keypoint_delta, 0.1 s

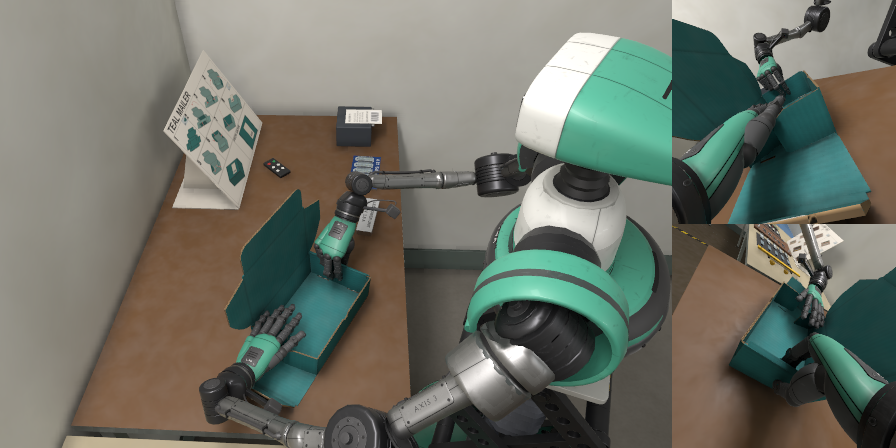R -13 981 817, -5 100 -8, -51 -9 -86, 6, tips 16 32 124, 24 53 126, 6 53 125, -10 43 56, -22 41 51. L -132 1022 615, 30 87 40, -31 48 -82, 28, tips 56 -104 75, 26 -139 102, 4 -153 102, -18 -145 98, -40 -124 84. Base. Camera 1028, -1 71 71, 100 2 0

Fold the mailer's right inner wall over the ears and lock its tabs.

R499497503498500494505501504t500502500i499496498m500498499r500498502l501500502 L499515502509500491510496499t500501501i500496495m500500500l498506507 B500500500
